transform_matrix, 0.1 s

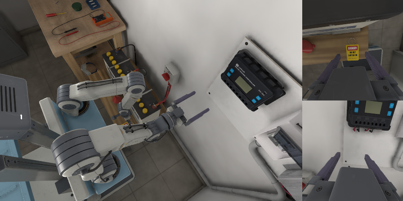R 751 -191 751, 100 0 0, 0 -100 0, 80. L 502 96 151, 1 -2 -100, -2 -100 2, 80. Camera 411 -320 1379, 25 34 -91, 85 -52 3
right matrix: 0.003 -0.001 1.000 0.751 0.000 -1.000 -0.001 -0.191 1.000 0.000 -0.003 0.751; gripper: 0.080
left matrix: 1.000 -0.023 0.007 0.502 -0.023 -1.000 -0.016 0.096 0.007 0.016 -1.000 0.151; gripper: 0.080

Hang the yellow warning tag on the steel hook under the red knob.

right matrix: 0.002 -0.001 1.000 0.751 0.000 -1.000 -0.001 -0.191 1.000 0.000 -0.002 0.751
left matrix: 0.998 -0.062 -0.003 0.493 -0.062 -0.998 -0.001 0.098 -0.003 0.001 -1.000 0.091
